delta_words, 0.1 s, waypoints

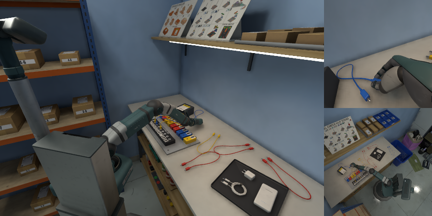R 280 729 1183, 6 56 83, 100 3 -9, 0, tips 15 37 124, 16 60 125, 7 44 68. Base. Camera 742, -1 45 89, 100 3 0

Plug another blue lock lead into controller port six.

R up 4 tipaway 0t502514495i502485495m500500498 B501500500
